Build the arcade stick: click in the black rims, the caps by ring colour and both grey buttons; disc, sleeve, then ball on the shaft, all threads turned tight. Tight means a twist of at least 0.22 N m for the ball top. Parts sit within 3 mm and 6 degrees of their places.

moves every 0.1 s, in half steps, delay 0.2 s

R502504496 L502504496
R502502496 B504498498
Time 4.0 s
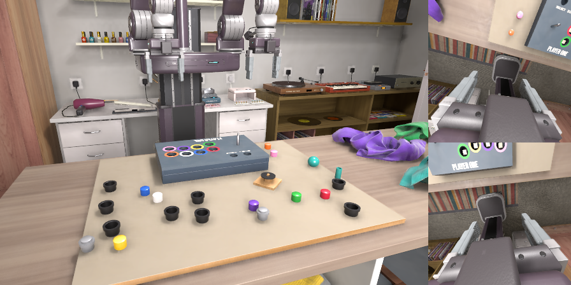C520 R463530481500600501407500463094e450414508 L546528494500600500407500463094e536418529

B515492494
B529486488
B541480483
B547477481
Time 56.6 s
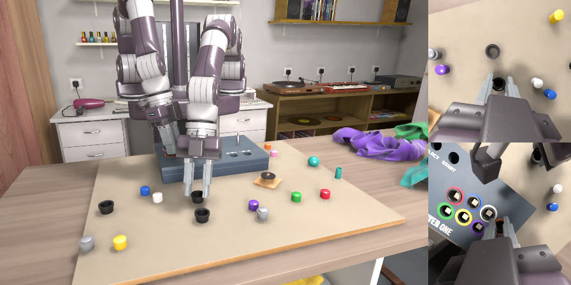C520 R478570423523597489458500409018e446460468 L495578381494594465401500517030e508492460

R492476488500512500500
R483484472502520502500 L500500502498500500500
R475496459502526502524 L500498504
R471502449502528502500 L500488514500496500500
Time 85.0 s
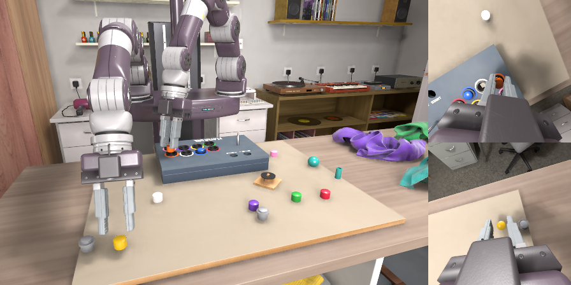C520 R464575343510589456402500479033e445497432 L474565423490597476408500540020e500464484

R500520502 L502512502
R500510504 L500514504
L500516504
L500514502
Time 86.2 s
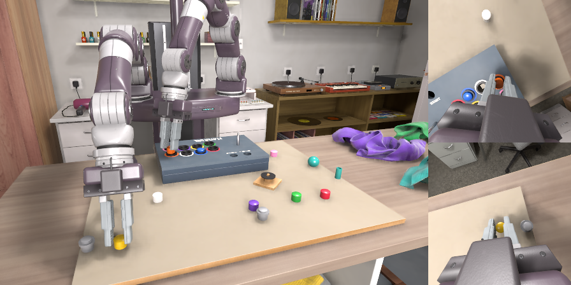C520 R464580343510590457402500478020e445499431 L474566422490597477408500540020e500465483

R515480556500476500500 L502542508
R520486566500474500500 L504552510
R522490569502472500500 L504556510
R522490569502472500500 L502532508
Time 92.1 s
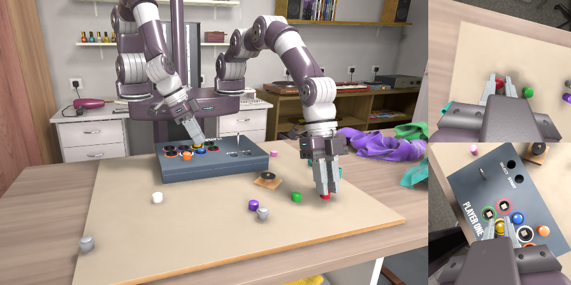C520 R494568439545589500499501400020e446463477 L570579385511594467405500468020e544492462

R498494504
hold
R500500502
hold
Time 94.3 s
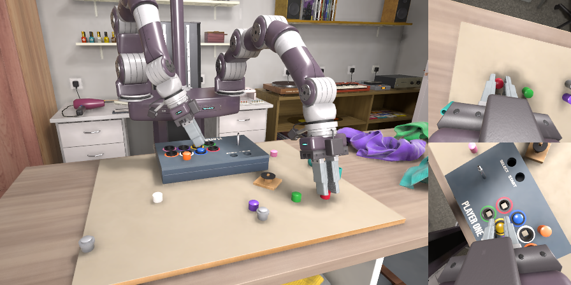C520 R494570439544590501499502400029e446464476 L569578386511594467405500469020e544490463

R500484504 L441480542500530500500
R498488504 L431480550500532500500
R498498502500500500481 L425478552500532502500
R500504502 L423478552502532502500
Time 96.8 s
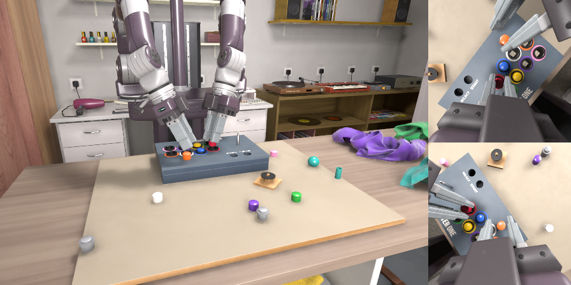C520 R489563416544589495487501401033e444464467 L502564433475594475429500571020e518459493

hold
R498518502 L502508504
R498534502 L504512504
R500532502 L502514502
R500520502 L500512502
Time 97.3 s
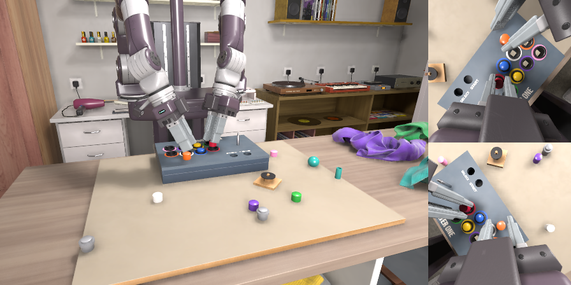C520 R489566416544589495487501401033e445466465 L502566434475594475430500571020e519460493

R500512504 L500510504
R498504504498500500467 L500508506
L500508504
R500502502 L498508502
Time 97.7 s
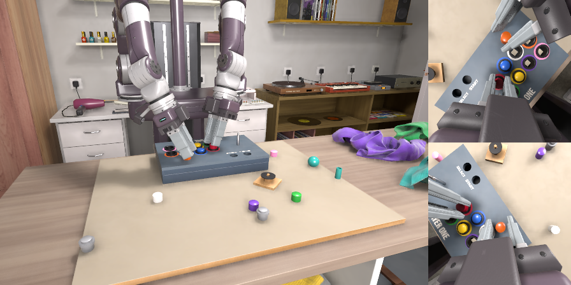C520 R489569416544589495487501401024e445467465 L502567434475594475429500571020e519461492

L498508502
L500506502
hold
hold
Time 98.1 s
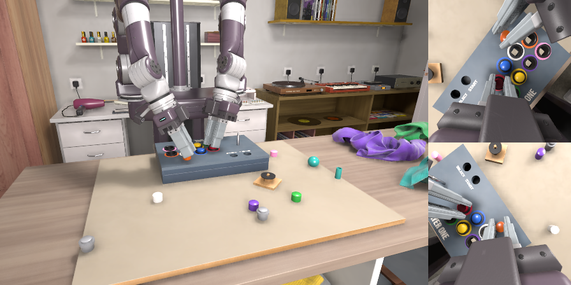C520 R489569416544589495487500401020e445467465 L502569433475594475430500571020e519461491

R492484508500504500500 L500502504500500500510
R482470514500508500500 L500500502500500500506
R463476527500512500500 L498492500
R447494537500516500500 L494484500
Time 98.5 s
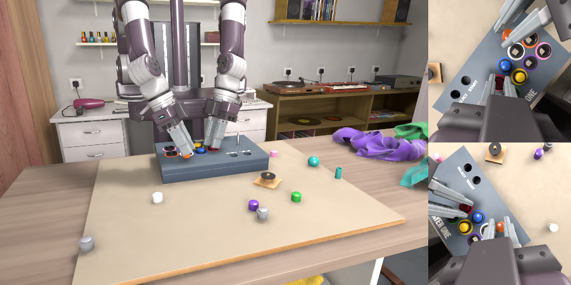C520 R487565417544589493484500401020e444465468 L502569433475594476429500571026e519461491

R455508531500514500500 L494488500
R471514521502510500500 L498498502500500500481
R484512510 L502504500
R494508506 L500510502
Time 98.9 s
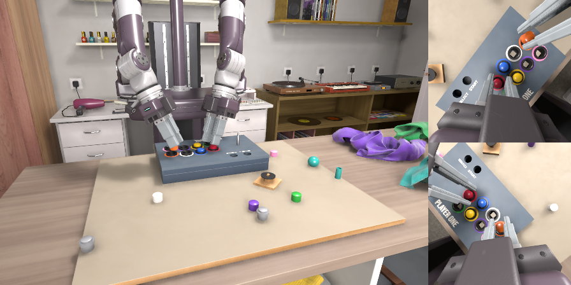C520 R478565423544589489474501403020e439462474 L501566433475594476429500571004e518460492

L500522506
L500532508
L500538508
L500540508
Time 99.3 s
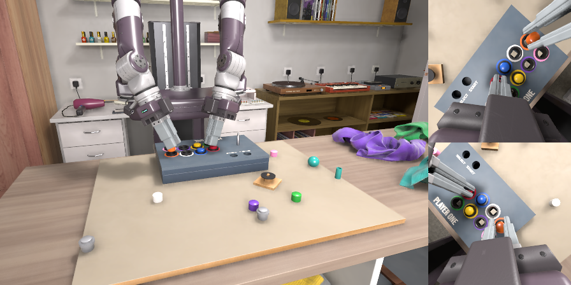C520 R477566424544589489474501404020e439462474 L501567433475593474429500571004e518461491

L500520504
L502498500504498500500
L510484492502492500500
R500498504 L523478479498484500500
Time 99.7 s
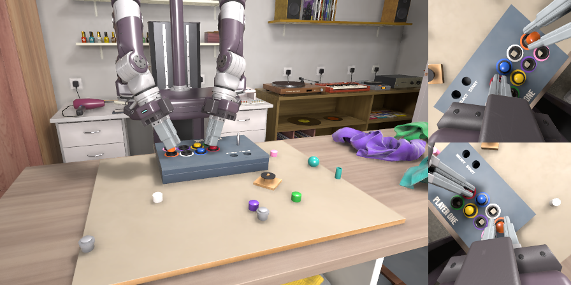C520 R477566423544589489474501404020e439463474 L502567433475594476429499570004e518461491

L541490465498474500500
L557504446500466500529
L568514434500464500500
L574516430500464500500
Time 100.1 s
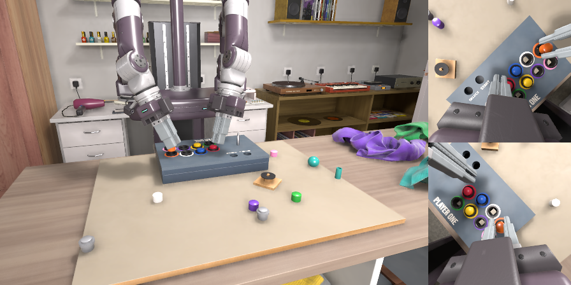C520 R477566424544589489474501404020e439462474 L510565424480594471417499556016e521461488

L576514430498462500500
L576512430498462498500
L574512428498462498500
L574514428498462498500
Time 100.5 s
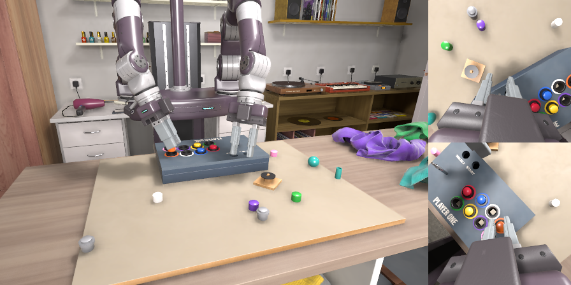C520 R477566423544589489474501404020e439462474 L526567408488594467405499531033e527467478

L576514430498462498500
L574514430498462498500
L566512438498462498500
L557510448498464498500
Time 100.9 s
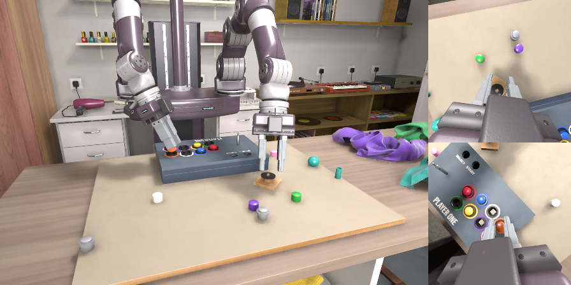C520 R477566423544589489474501404020e439462475 L542570391498594465400499503033e533478468

L539512463498470500500
L523514477498478500500
L512510490
L504504498498496498500
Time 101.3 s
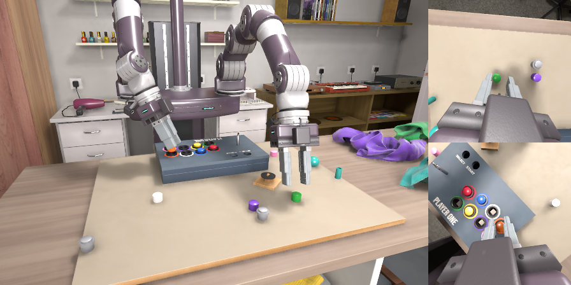C520 R477566423544589489474501404020e439462475 L551572382506594466402499480033e535487462

hold
hold
hold
hold
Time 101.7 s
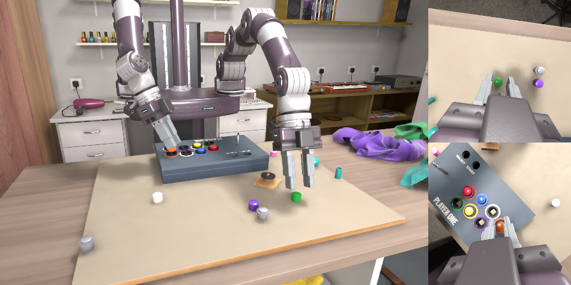C520 R477566423544589489474501404020e439462475 L552573381507593465402500479033e535487462

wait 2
R500506502 L500516504
R500512502 L500530504
R500514502 L500530504
R500512502 L498520504
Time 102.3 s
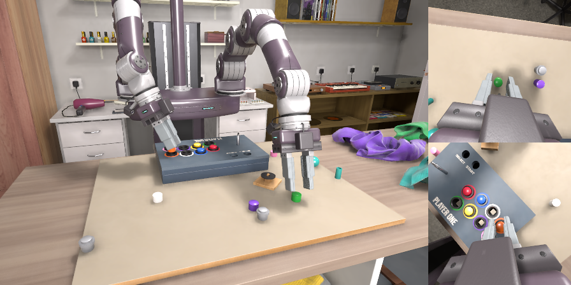C520 R477567423544589489474501404020e439463474 L552576381507593465402500479033e535489461

R500510504 L498510504
R500510504 L498504504500500500467
R498510504
R498508502
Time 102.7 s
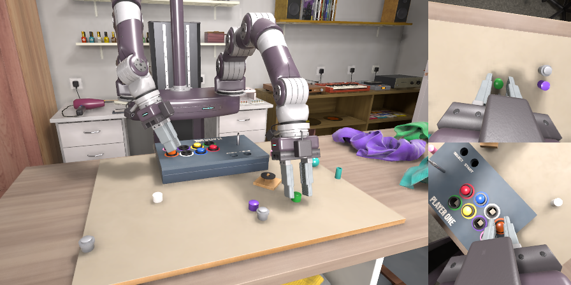C520 R477569424543589489474501404020e439464473 L552579382507593465402500479021e535490461

hold
R500502502
hold
hold
R500502502498500500510
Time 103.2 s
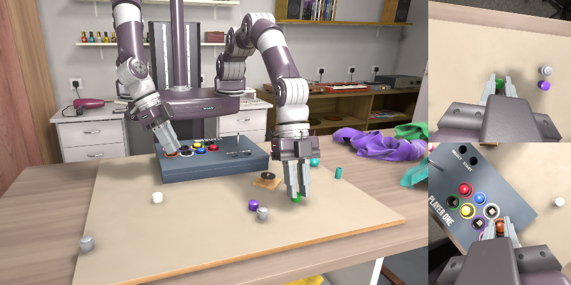C520 R477570423543589489474501404020e439464473 L552579382507593465402500479020e535490461

R500502502498502500506
R500500504
R500492504500500500500
R502484502 L498498504500502500500
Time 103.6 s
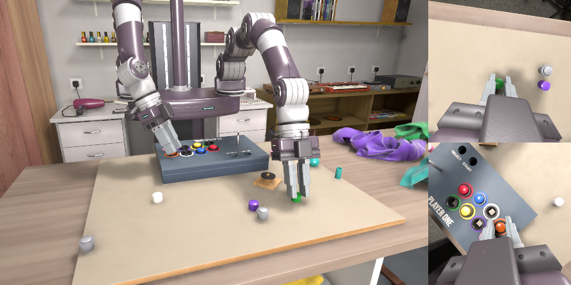C520 R477569424543589488473500404026e439464473 L552579382507593465402500479020e535490461

R502488502 L494492510500506500500
R500498502500500500481 L488484516500510500500
R498504504 L477478529500516500500
R498510502 L467476539500520500500
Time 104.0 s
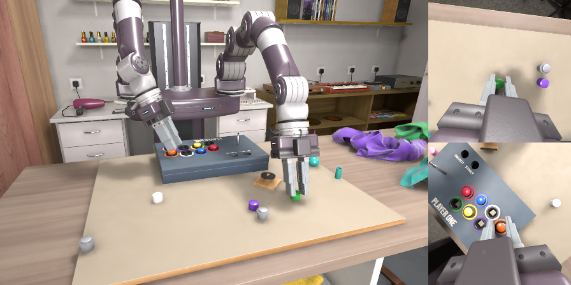C520 R478567423543589488473501404004e439463474 L551577383506593465401500483020e535488462

R498522504 L461478545500522500500
R498532506 L457478547502524500500
R498538508 L455482549502524500500
L457486547502522502500
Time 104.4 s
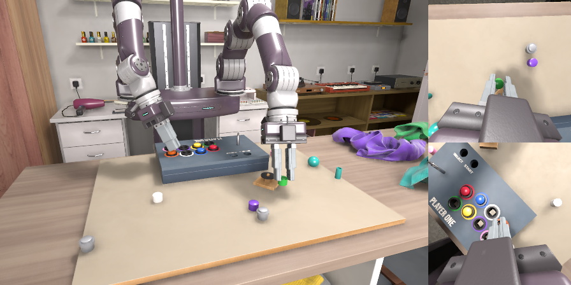C520 R478568423544589487473500404004e439464474 L543571393501593464400500499020e532477468

R498518506 L457488547502522502500
R500498502 L455488547502524500500
R500484496504506504500 L453484549502524500500
R500476486504516504500 L453482553500522500500
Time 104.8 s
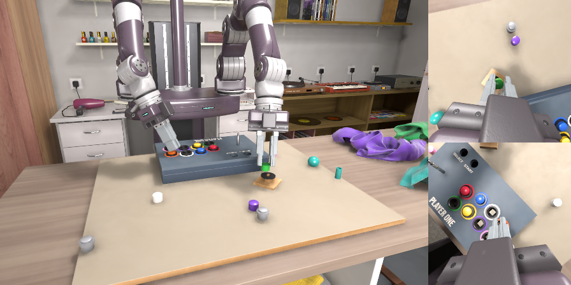C520 R478568423543589489473501404004e439464474 L533568403494593465401500517020e529470476

R497486472506526506500 L453484555500524502500
R495498454506532508529 L453490553502524502500
R492506442506534510500 L455494551502524500500
R492508438508536510500 L453496551500524500500
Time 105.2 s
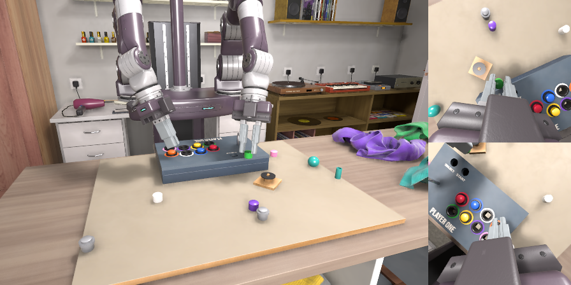C520 R477565417537592485456503410004e441461471 L524565415488593466406500534020e526463483

R492510438508536510500 L453494553500522502500
R492512440508536510500 L453494555502522502500
R494512438506536510500 L453496553502524500500
R494514438506536510500 L453500553500524500500
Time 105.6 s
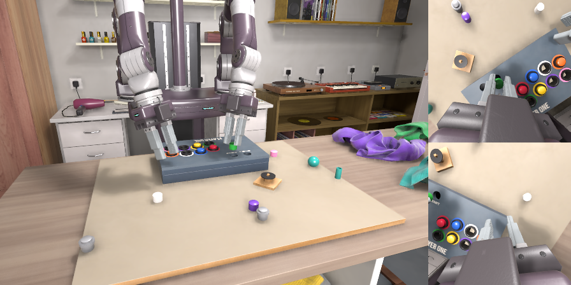C520 R475567402525595484433505425033e444464460 L514563426483593469413500549020e522459491

R492520440506536510500 L453500553500524502500
R492524442508536510500 L453502551502524502500
R493524450508536510500 L459504547502524502500
R495524460506534510500 L465508541502522502500
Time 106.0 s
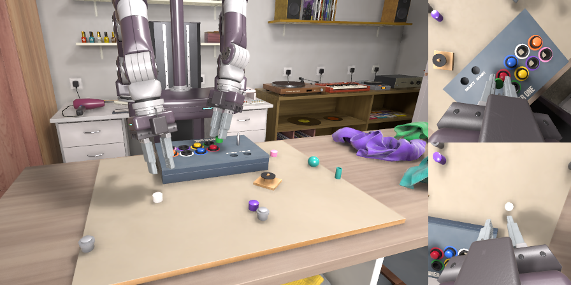C520 R474571389513598485416503446033e448471450 L504563437477593472423500564020e519457498

R497520474504528508500 L475510529500518500500
R498516486502520506500 L484512518500514500500
R498510494502510502500 L492508510
hold
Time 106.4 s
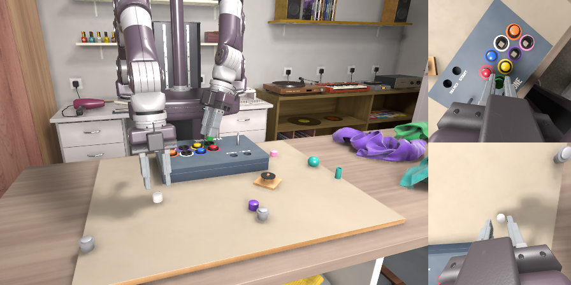C520 R473575382504599487406500466033e451478444 L499564443474594476433500574020e518457501

hold
R500502504
hold
hold
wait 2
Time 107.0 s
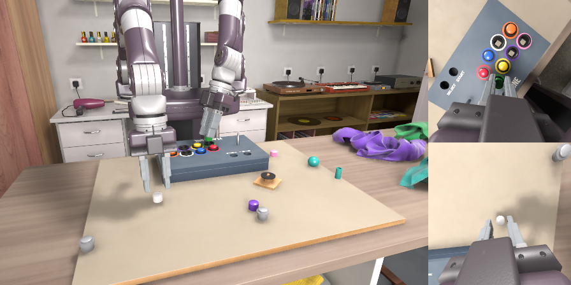C520 R473576381504599488406500467033e451479443 L498564443473594477433499574020e518457501

hold
R498516504 L500510504
R498528504 L502516506
R500528502 L502516504
R500518502 L502514502
R500510502 L502510504
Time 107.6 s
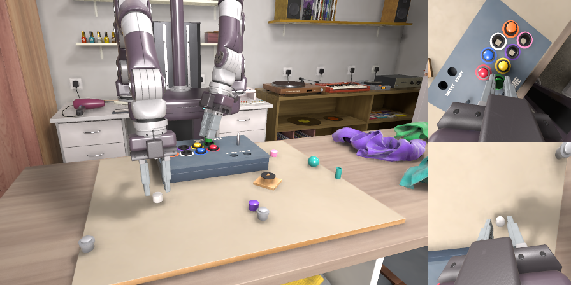C520 R473579382504599488406500467033e452482442 L499566444473594477433499574020e518459500

R498504502498500500467 L500510506
L498508504
L496508504
L498506502
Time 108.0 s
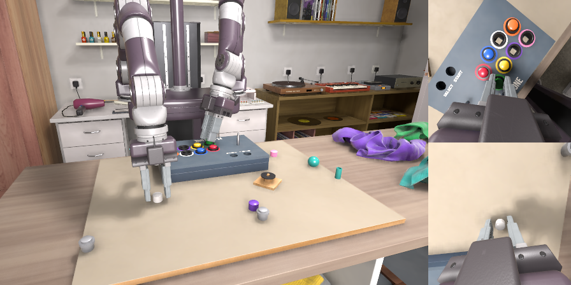C520 R473581381504599487406500467021e452482442 L499568444473593477433500574020e518460499

L500506504
hold
hold
hold
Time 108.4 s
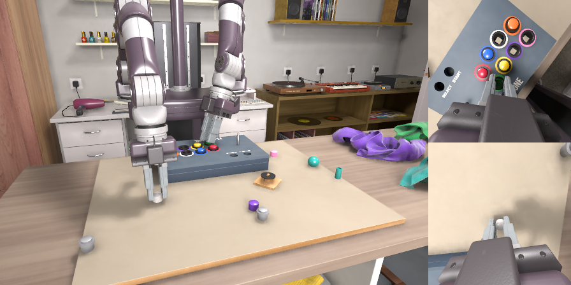C520 R473581381504599487406500467019e452482442 L499569444473594477433500574020e518460499

hold
hold
R502500502
hold
R500500504
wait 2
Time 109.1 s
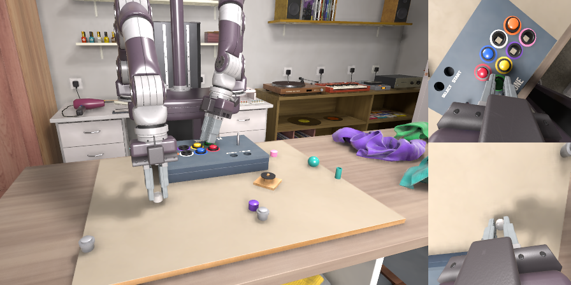C520 R473581381504599487406500467019e452482442 L499569444473594477433499574020e518460499

R500486506500498500500 L500502502500502500510
R502472512500496500500 L500502502500502500506
R507464526500494500500 L496492502
R511462542500492500500 L494484500
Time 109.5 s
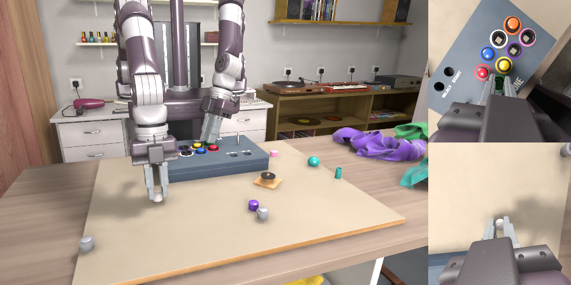C520 R473579382504599487406500466019e452479444 L499569444473594477434499575030e518460499

R513460554500490502500 L496488500
R516462560502488502500 L500498502500500500481
R518468564502490500500 L500504502
R518474568502490500500 L500510502
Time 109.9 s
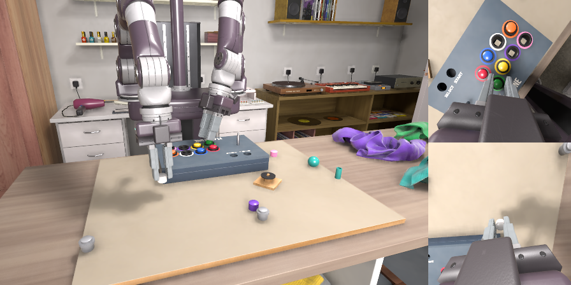C520 R476570391505599487409499459019e452470452 L498566444473594477434499575011e517459499

R520486572502490500500 L500522504
R520494572502490500500 L502530506
R520498574502490500500 L502536508
R522502569502490500500 L502538508
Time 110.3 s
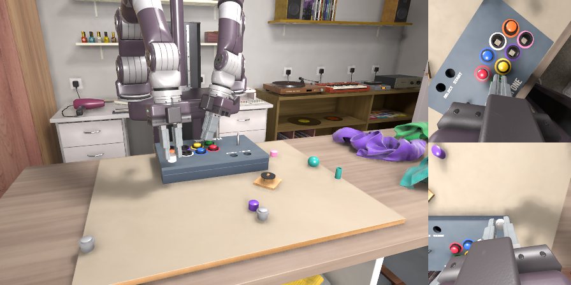C520 R480565406506599488412499453019e453463462 L498568443473593476434500575004e518460499

R520504562502488500500e504496516 L500520506e500500482
R517506552502490500500 L502498502504498500500
R513508538500492500500 L510480504504494498500
R505510526500494500500 L524464505504486496500
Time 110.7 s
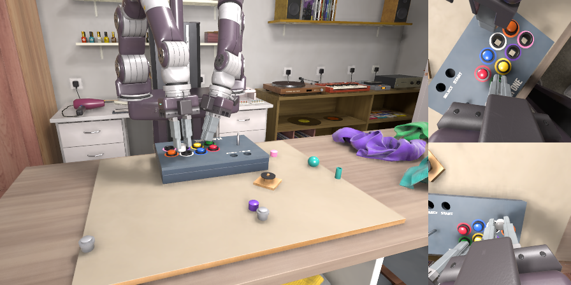C520 R485565420507599489416500446019e453459469 L498568443473593477434499575004e518459498

R500508514 L546464509506478496500
R500506506 L570470510508474496529
L588480512508472496500
L600494511510470494500
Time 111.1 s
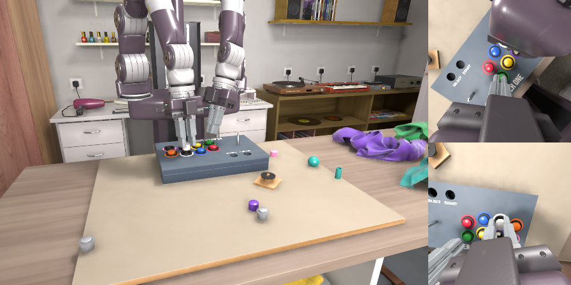C520 R486566424507599489418500443019e454459470 L506560444478595477425498566010e521453502

L602510513510470494500
L602524513510470494500
L596540513510470494500
L590552514510470492500
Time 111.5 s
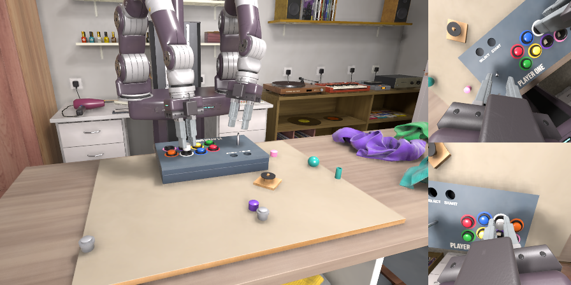C520 R486566424507599489418500443019e454459470 L527560446486597479412497548033e528453502

L578552512508470492500
L564546510508470494500
L546536507506476494500
L528528505506484496500
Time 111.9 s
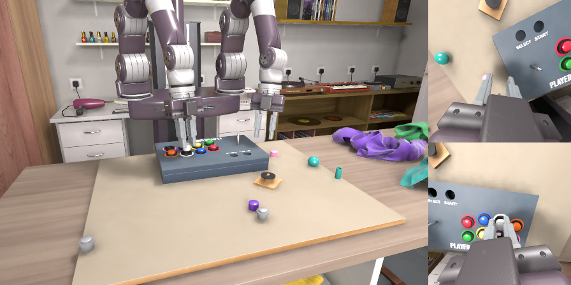C520 R486566424507599489418500443019e454459470 L546569448494598484404498527033e536458494

L512516504504490496500
L504508504
hold
hold
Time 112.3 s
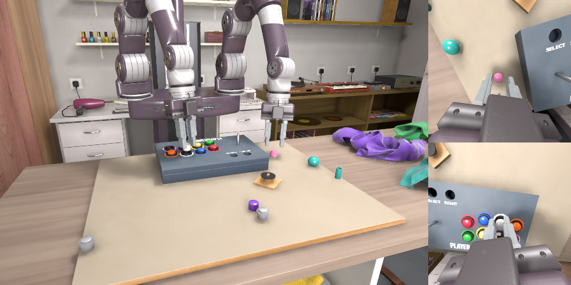C520 R486566424507599489418500443019e454459470 L551574448498599487401500516033e538460491

hold
hold
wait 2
R498506504e496510502 L498516502e502516498
R496510504 L498530502
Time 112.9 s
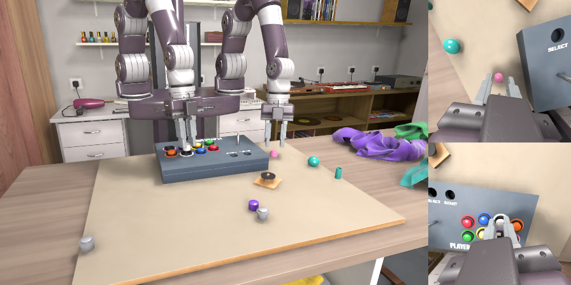C520 R486566424507599489418500443019e454459470 L551574448498599487401500516033e538460491

R498510502 L500528502
R500510500 L500518500
R500512504 L500510502
R498508506 L498504502498500500467
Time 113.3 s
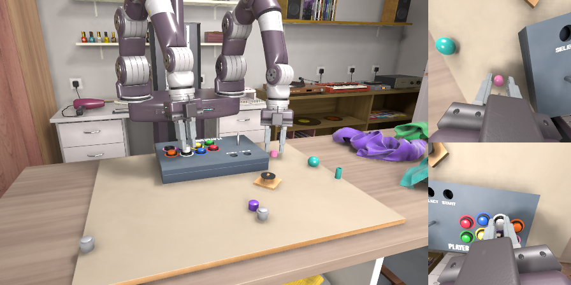C520 R486568424507599489418500443019e454461470 L551579448498599487401500516033e538464489

R496506504 L498502502
R496508502
R498508502
R498508502
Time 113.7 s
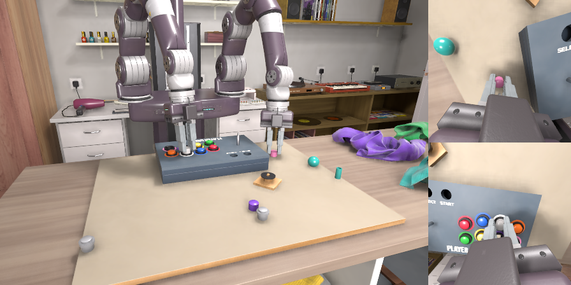C520 R486570424507599489418500443019e454461470 L551580448498599487401500516020e539464489

hold
hold
hold
R500502504500500500510
R500502504500500500507
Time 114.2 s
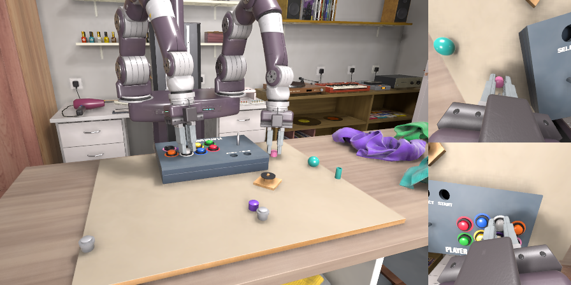C520 R486570424507599489418500443019e454462469 L551580448498599487401500516020e539464489

hold
hold
R500496498
R504484492
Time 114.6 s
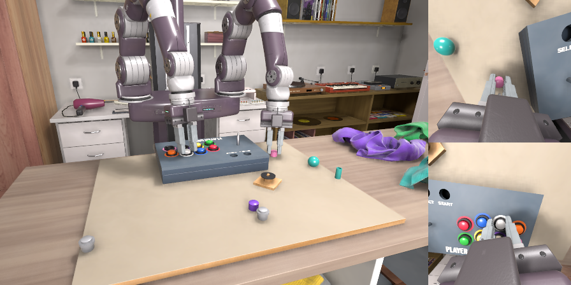C520 R486571424507599489418500443026e455462470 L551580448498599486401500516020e539464489

R506484492 L496496502
R502494496 L492484502500502500500
R500500500500500500481 L484470498500504500500
R498504502 L472460497500506500500
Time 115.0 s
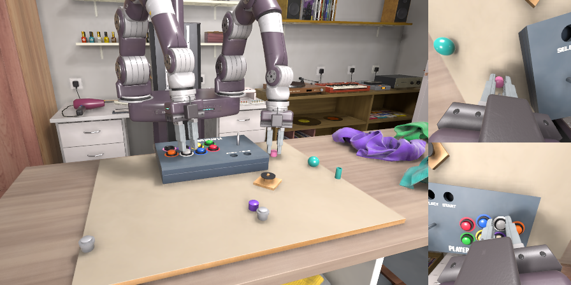C520 R487568423507599489418500443026e454461470 L551579448498599486401500516020e538463490

R498514502 L462456495500506500500
R496530504 L456456493500506502500
R496536506 L452456491500506502500
R496544506 L448460489500506502500
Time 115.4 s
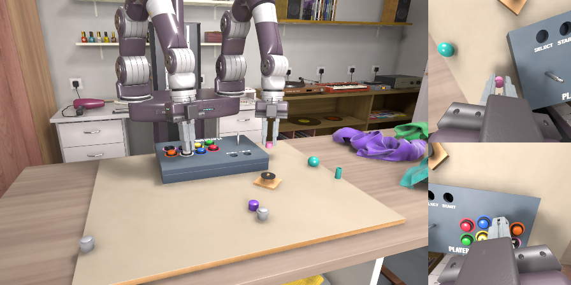C520 R487569423507599489418500443005e455462469 L544570447498599486402501520020e532457495

R496532504 L446462487502506502500
R500504498500500500500 L500504498500500500500
hold
hold
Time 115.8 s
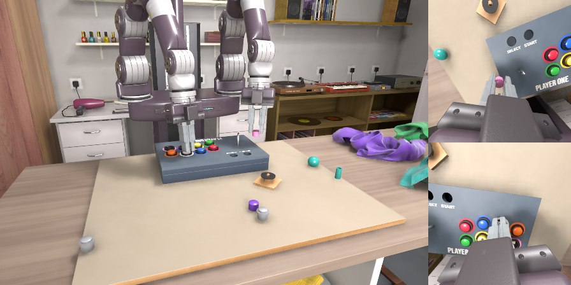C520 R487569423507599489418500443005e455462469 L534561445497599486403501524020e528455498

hold
hold
hold
R498502502 L500500502
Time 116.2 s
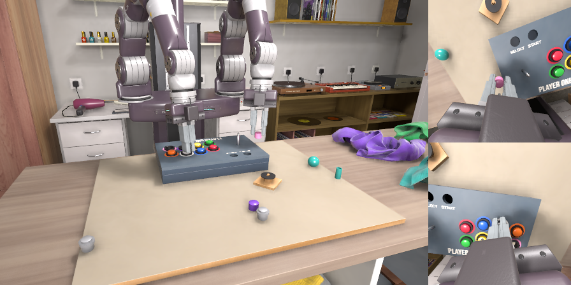C520 R487569422507599488418500443005e455462469 L537564446497599486403501523020e528455498

R498498500 L498494502
R492488488498500498500 L490484500500502500500
R485478472496502498500 L478474499500504500500
R475486447494504496500 L458472493500506500500
R464500423492504494532 L438476490500506500500
